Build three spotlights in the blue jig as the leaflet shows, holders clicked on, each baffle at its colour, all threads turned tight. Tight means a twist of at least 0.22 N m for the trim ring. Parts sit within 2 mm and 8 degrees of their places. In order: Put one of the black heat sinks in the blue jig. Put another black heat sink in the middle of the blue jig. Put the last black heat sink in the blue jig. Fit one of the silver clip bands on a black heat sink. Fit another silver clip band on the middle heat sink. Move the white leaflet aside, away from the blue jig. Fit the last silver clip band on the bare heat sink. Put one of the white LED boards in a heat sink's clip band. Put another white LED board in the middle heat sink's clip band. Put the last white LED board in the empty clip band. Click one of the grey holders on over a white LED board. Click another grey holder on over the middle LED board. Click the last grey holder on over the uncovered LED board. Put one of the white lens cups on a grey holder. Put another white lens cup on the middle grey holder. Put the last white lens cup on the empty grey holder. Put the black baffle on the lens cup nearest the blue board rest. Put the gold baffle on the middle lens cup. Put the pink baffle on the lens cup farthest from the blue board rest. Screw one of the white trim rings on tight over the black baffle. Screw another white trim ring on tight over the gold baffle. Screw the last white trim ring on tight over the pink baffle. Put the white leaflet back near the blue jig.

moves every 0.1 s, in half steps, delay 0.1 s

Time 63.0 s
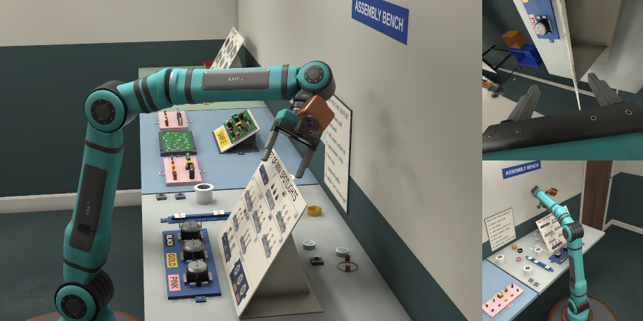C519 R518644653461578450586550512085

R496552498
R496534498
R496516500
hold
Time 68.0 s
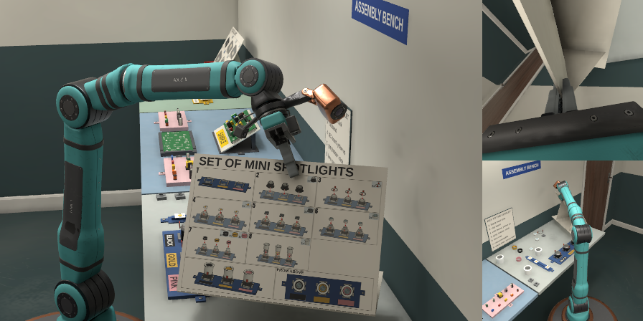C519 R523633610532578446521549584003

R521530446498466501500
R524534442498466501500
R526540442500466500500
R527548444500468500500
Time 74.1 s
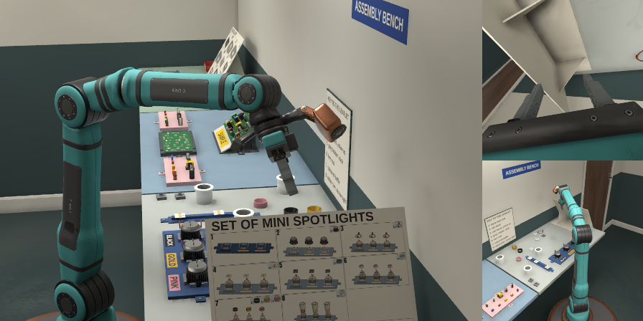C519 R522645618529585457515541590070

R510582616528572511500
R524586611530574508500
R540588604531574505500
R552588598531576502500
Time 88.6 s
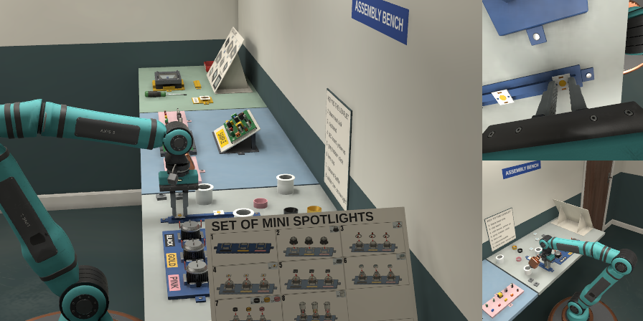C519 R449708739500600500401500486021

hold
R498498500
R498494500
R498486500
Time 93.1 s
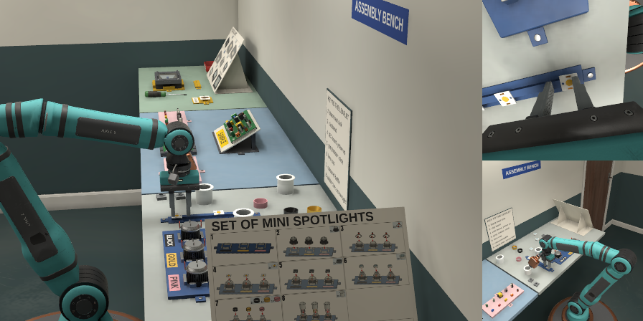C519 R449709738500600500401500488046

hold
R500496500
R500488500
R498480500
R498474500
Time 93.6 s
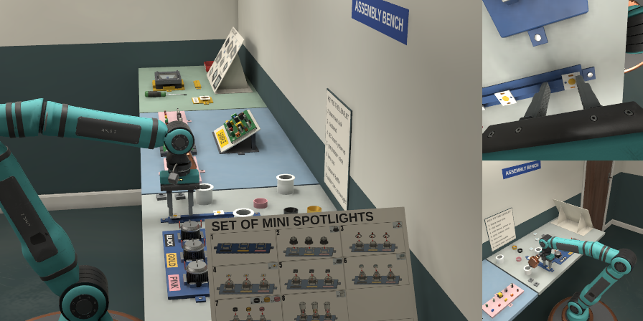C519 R449708738500600500401500488046

R498476500
R500484500
hold
hold
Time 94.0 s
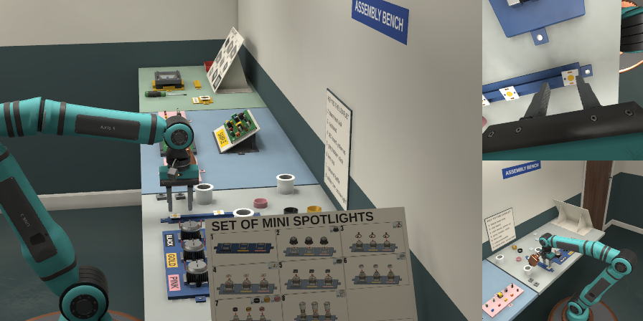C519 R449704738500600500401500488046

hold
R492490499500502498500
R486486498500506498500
R478492497500506500500
R476504498500506500500
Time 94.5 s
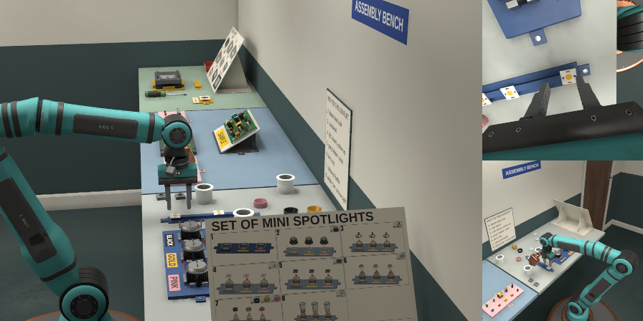C519 R447703738500600500400500491046

R482508498
hold
hold
hold
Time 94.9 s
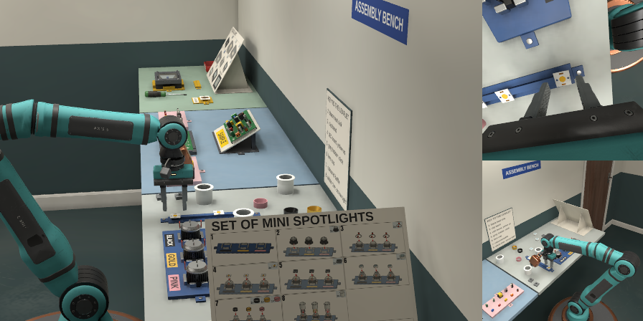C519 R445704738500600500400500492046

R500512498
R500524498
R498530500
R498526500
R498516500
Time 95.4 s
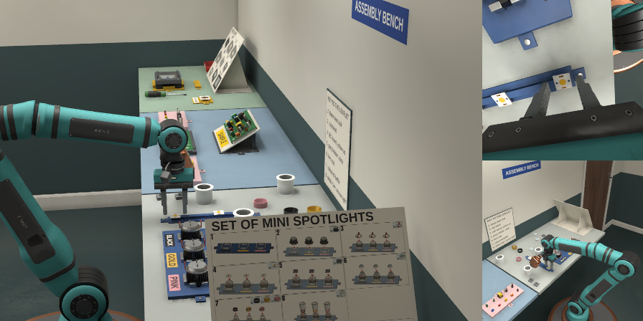C519 R445707738500600500400500492046

hold
hold
hold
R500502500500500502475
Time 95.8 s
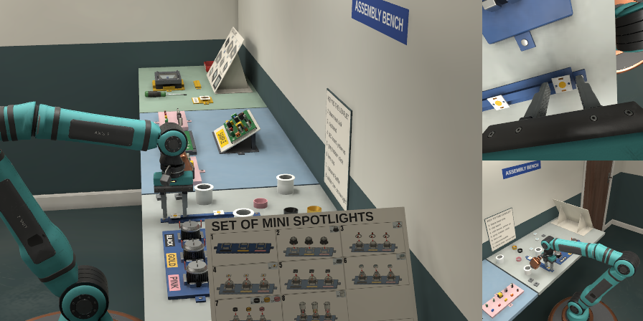C519 R445709738501600500400501492046

hold
hold
hold
R498502500500500500500
hold
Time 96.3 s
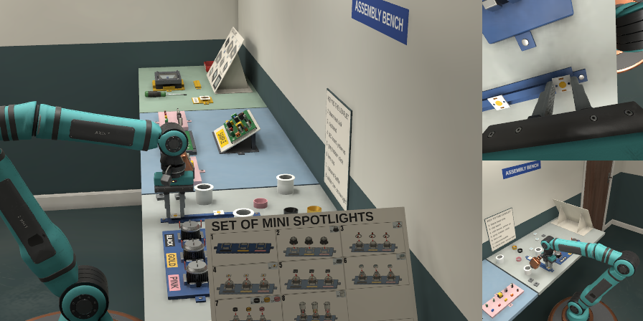C519 R446709738500600500400500492029

hold
R498486500
R498466496500504502500
R503438486500526500500
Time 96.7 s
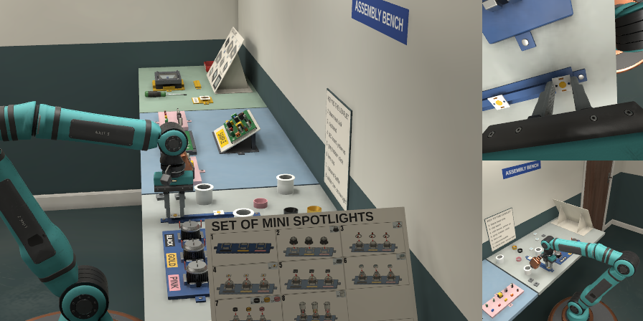C519 R445707738500600500400500493029

R510418473500550500500
R516420454500572500500
R521434441500582500500
R525454431498588500500
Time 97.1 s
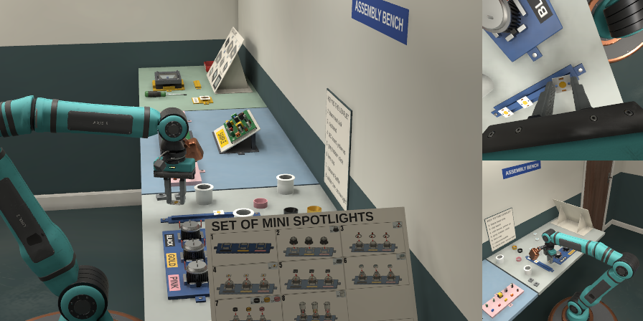C519 R447696733500600501403500523029

R526468427498588501500
R527478424498588501500
R527484424497588499500
R529490419497590500500
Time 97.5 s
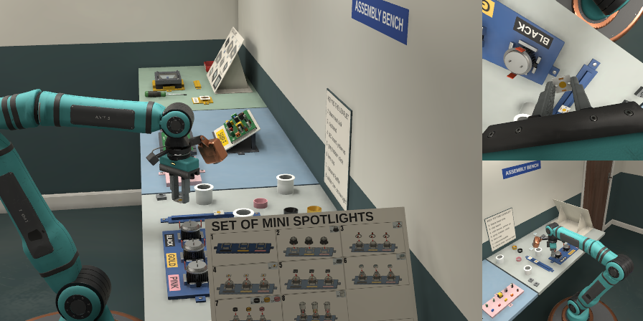C519 R452690720500600501428499569029

R530496417497588500500
R529506416497580501500
R527518421497568501500
R519528443498548499500
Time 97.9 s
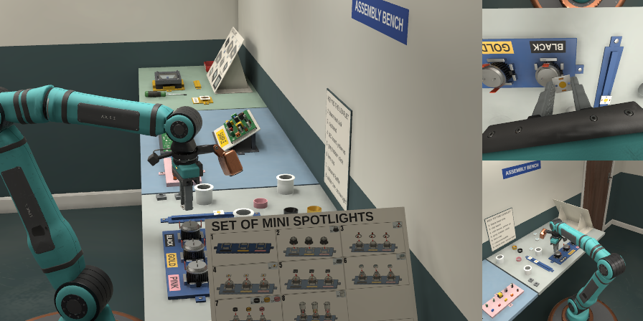C519 R458690705500600501475499597029

R511530466498528500500
R503522484
hold
hold
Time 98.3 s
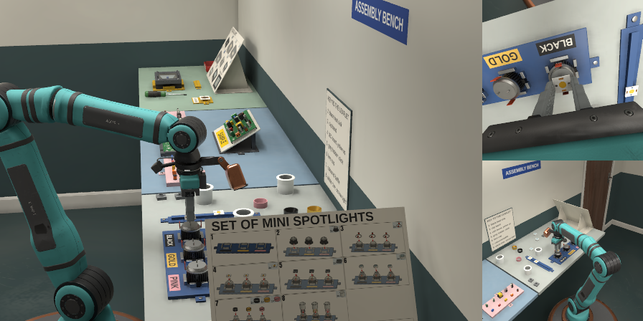C519 R459694700500600500487500599029

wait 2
R498504502
R498508502
R498512500
R498512500
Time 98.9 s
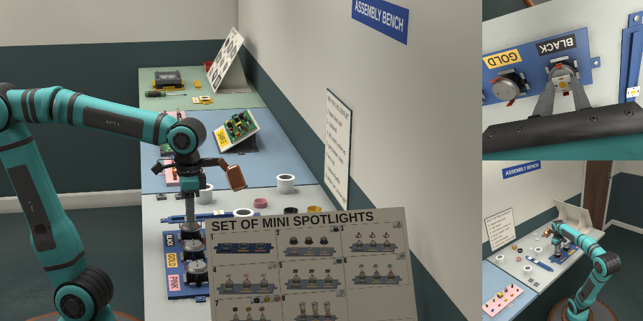C519 R459695700500600500487500599029

R498514500
R498514500
R498510500
hold
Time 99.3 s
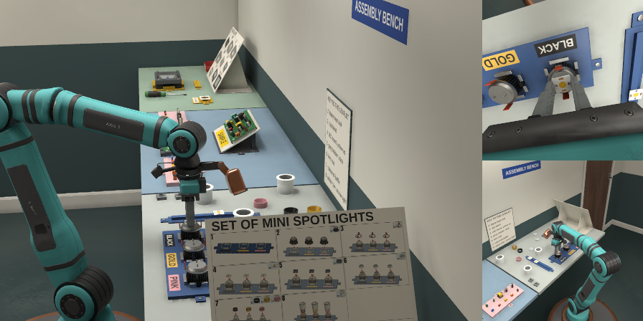C519 R459698700500600500487500599029

hold
hold
R498498500500500500511
hold
hold
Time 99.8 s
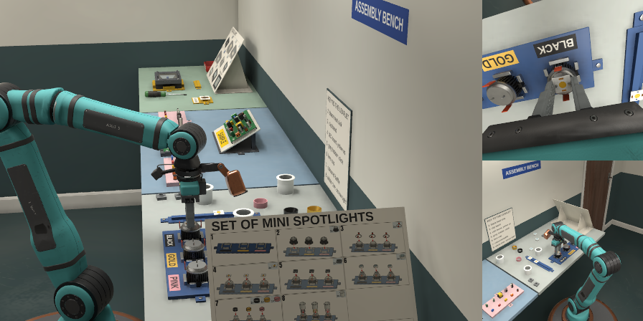C519 R459699700500600500487500599040

hold
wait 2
R498484500
R500468502500498500500
R506456519500486500500
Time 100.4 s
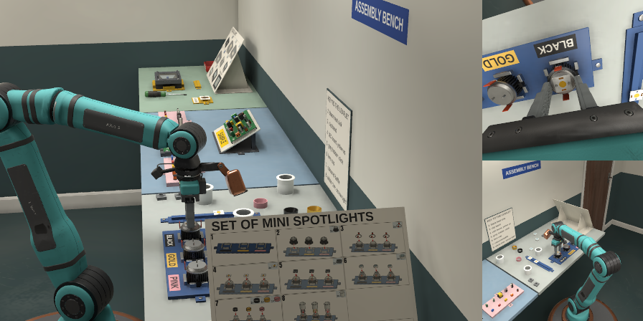C519 R459698701500600500487500599040

R515456538500468500500
R525472563500442500500
R533490576500422500506
R533510583500410500500
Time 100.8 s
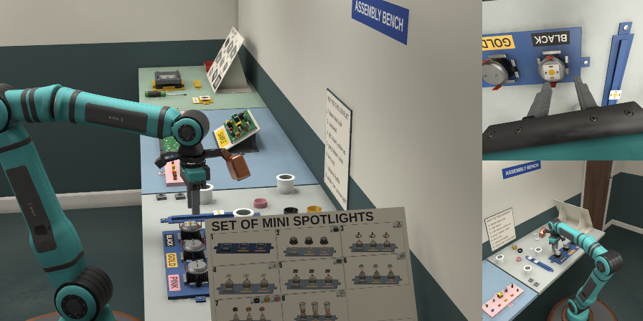C519 R462691708500600499465500594040

R532520580503404499500
R529524577503402499500
R530526576503402500500
R530530577503402500500
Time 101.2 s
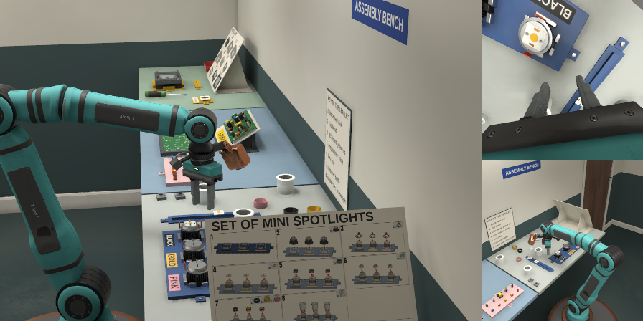C519 R468694721500600499420500560046

R532532577502404499500
R532534580502410499500
R531532581502420499500
R526530569502442502500
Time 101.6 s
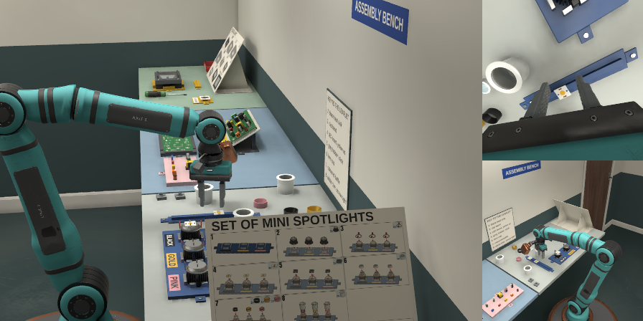C519 R474701737500600499400500502046

R519524550502464500500
R510514529
hold
R499500504
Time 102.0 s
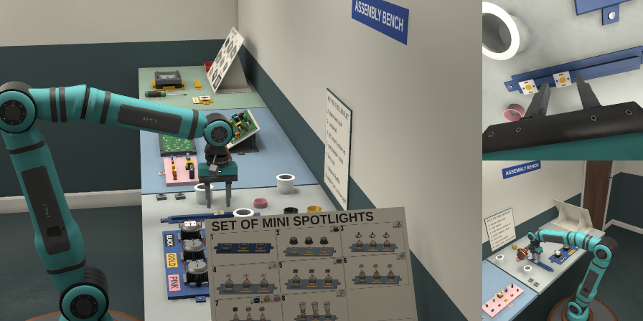C519 R477704743500600500401500487046

R500500500500500500500
hold
hold
R498510500
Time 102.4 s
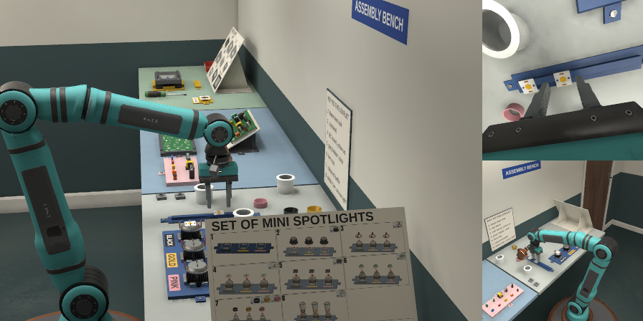C519 R477704743500600500401500487046

R498522500
R498528500
R498524500
R498516500
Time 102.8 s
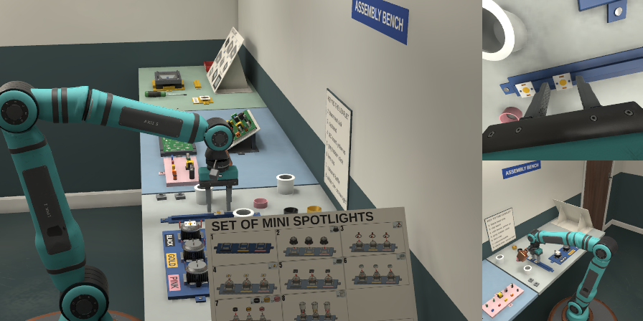C519 R477708743500600500401500487046

hold
hold
hold
R498502498500500500475
hold
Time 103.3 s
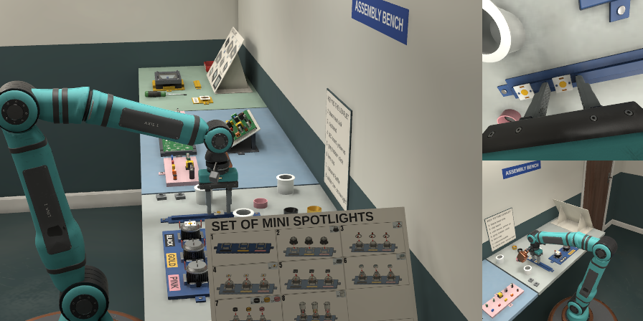C519 R477709743500600500401500487046

hold
hold
R498502500
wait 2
R498484500
R497464494500502500500
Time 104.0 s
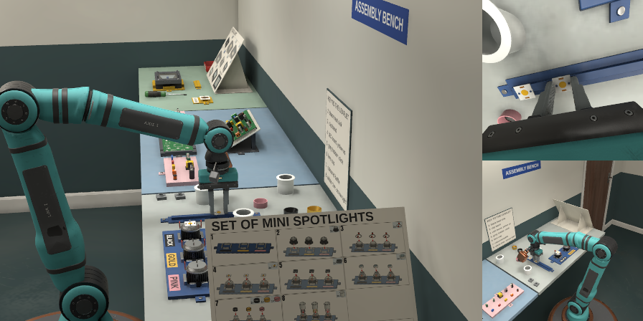C519 R477709743500600500401500487029

R493436475500516500500
R487418448500532500500
R483422418500552500500
R478436393500566500500
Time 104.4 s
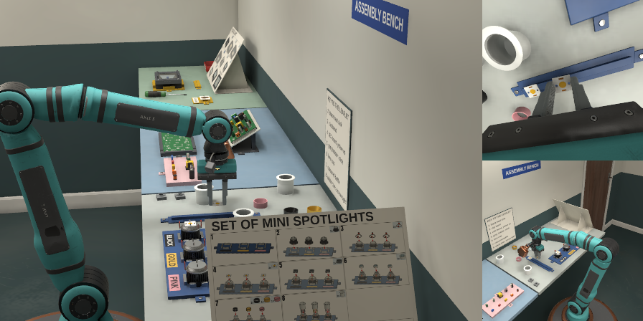C519 R476699738500600500400500498029

R474456379498578500500
R472468373498586500500
R472478371496590501500
R472484369496592502500
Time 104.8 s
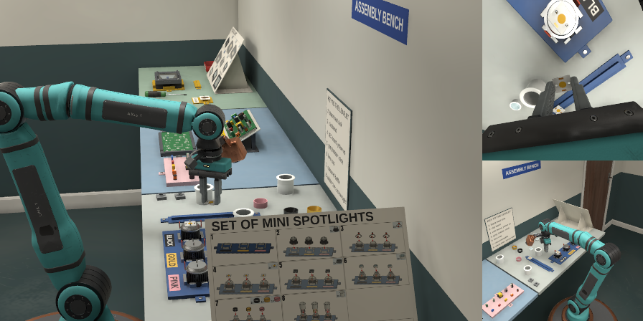C519 R472691718500600501410499544029

R472488368496592500500
R472490367497592500500
R473494367497588500500
R472500368497580500500
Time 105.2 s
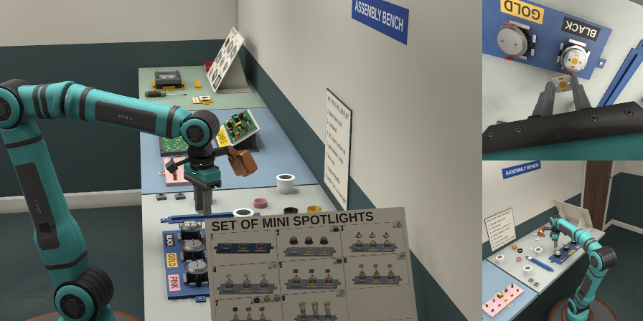C519 R468689695500600501446499584029

R474510377497566501500
R477520390497552501500
R483526420498534501500
R487528452
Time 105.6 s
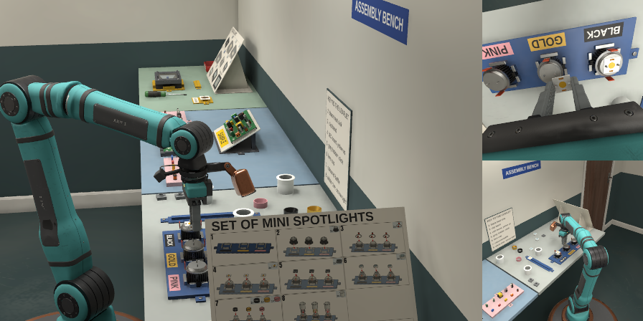C519 R464691675500600501482499598029

R493520479
R497512492498502500500
hold
R498500500
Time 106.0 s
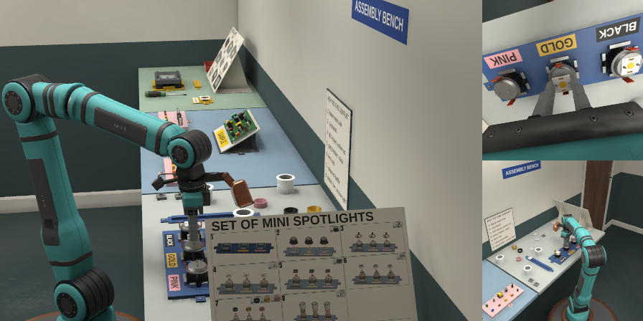C519 R463695670500600500487500599029

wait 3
R498502500
R498506500
R498510500
R498512500
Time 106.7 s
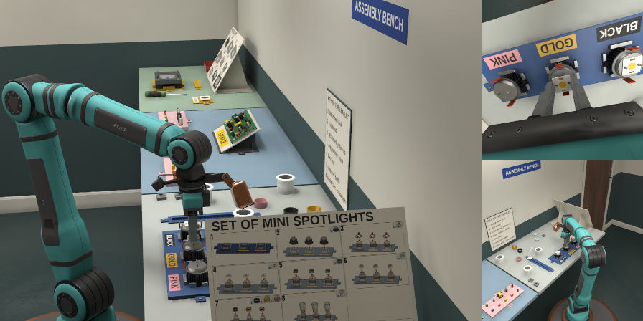C519 R463695670500600500487500599029

R498514500
R498514502
R498510502
hold
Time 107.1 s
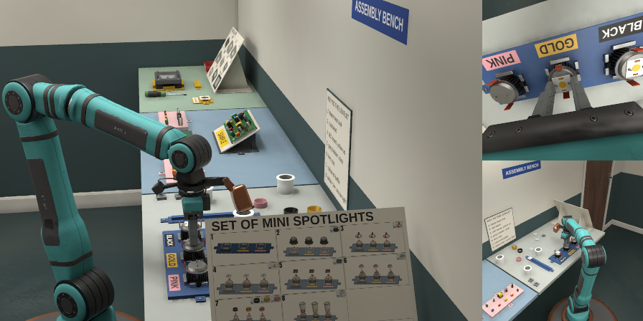C519 R463698670500600500487500599029

hold
hold
R498498500500500500511
hold
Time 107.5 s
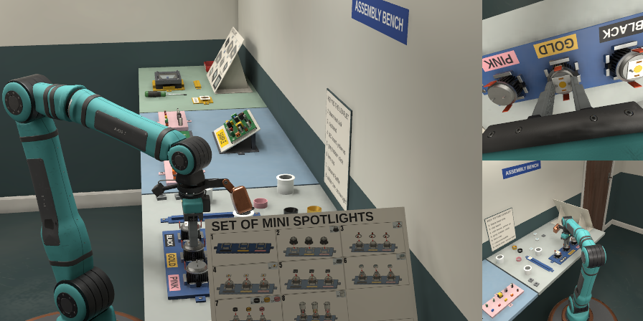C519 R463699671500600500487500599029

hold
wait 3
R498484500
R499468504
R504450515500506500500
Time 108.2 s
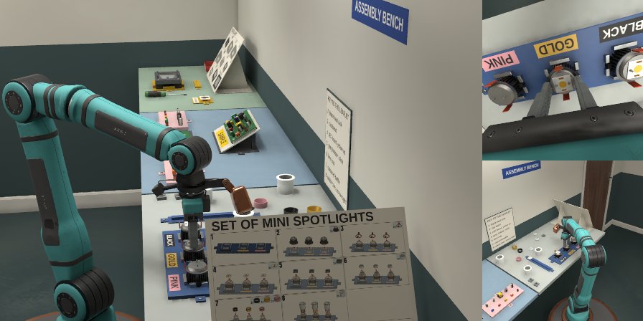C519 R463697670500600500487500599040

R512440534500514500500
R524444565500530500500
R537458594500544500506
R544478612500560500500
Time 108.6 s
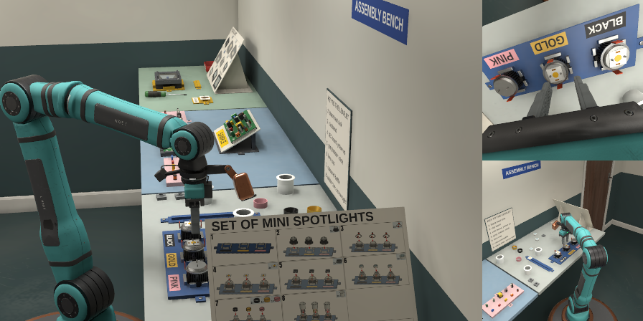C519 R465689676500600500495500600040

R549492621500570500500
R550504625502578498500
R551510626502584498500
R549516625502586499500
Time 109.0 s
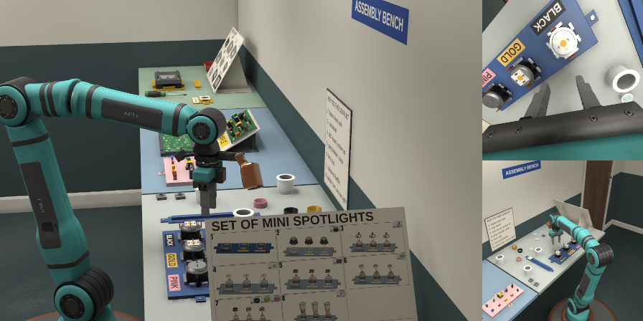C519 R475687698500600499539501592046

R550520625502588499500
R549524624502586499500
R550526624501584499500
R550530624503578500500
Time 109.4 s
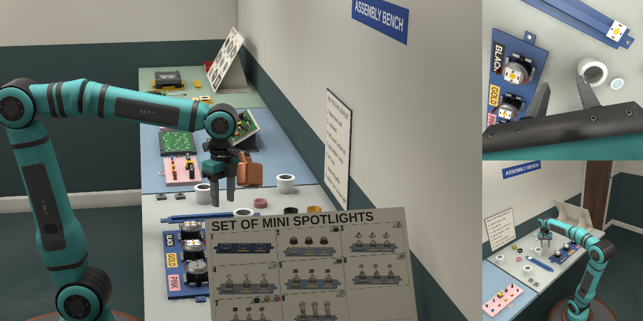C519 R482690717500600499576501565046

R548536620503572499500
R544544609503560499500
R536548592503546499500
R524548563502530501500
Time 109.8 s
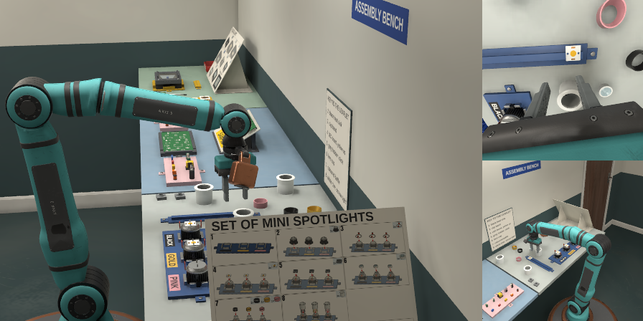C519 R492697739500600499597500523046

R513540535
R506526515
hold
hold
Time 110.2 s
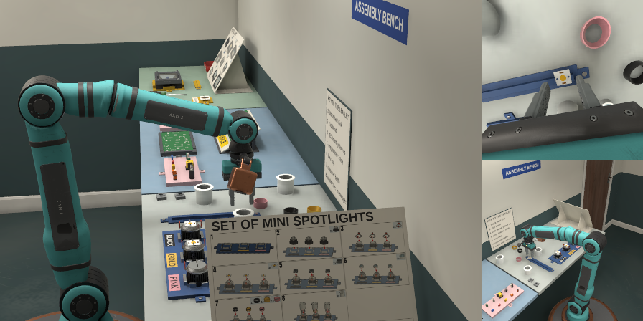C519 R494704746500600500599500514046

R498500500
hold
hold
R498510500
R498522498
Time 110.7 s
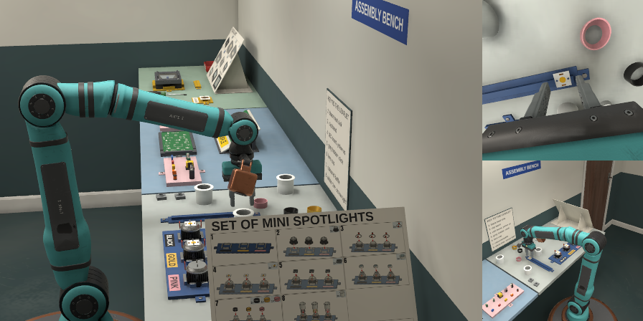C519 R494704746500600500599500514046

R498528498
R498526500
R498516500
hold
